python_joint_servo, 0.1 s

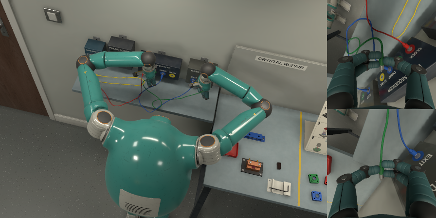R joints 86 62 -56 117 89 -97 40, 430 -164 127, 15 0 -99, 83 54 12, 3, tips 0 -11 128, 12 8 129, -12 10 130. L joints 89 55 -57 118 85 -99 -68, 431 120 137, 22 1 -97, 83 53 20, 3, tips 0 11 128, 12 -8 129, -12 -10 130. Torso joints 477. Base. Camera -662 -122 1650, 52 7 -85, 23 -97 6
right.servo_j([1.498, 1.079, -0.979, 2.038, 1.556, -1.700, 0.699])
right.gripper.move(0.003)
right.move_thumb(0.000, -0.011, 0.128)
right.move_index(0.012, 0.008, 0.129)
right.move_middle(-0.012, 0.010, 0.130)
left.servo_j([1.555, 0.957, -0.993, 2.052, 1.478, -1.733, -1.184])
left.gripper.move(0.003)
left.move_thumb(0.000, 0.011, 0.128)
left.move_index(0.012, -0.008, 0.129)
left.move_middle(-0.012, -0.010, 0.130)
torso.move(0.477)
base.move(0.000, 0.000, 0.000)

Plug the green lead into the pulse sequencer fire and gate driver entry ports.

right.servo_j([1.499, 1.103, -0.964, 2.073, 1.531, -1.684, 0.551])
right.gripper.move(0.000)
right.move_thumb(0.000, 0.009, 0.112)
right.move_index(0.012, -0.010, 0.117)
right.move_middle(-0.012, -0.010, 0.117)
left.servo_j([1.549, 0.949, -0.987, 2.026, 1.488, -1.738, -1.051])
left.gripper.move(0.000)
left.move_thumb(0.000, -0.010, 0.112)
left.move_index(0.012, 0.011, 0.117)
left.move_middle(-0.012, 0.010, 0.118)
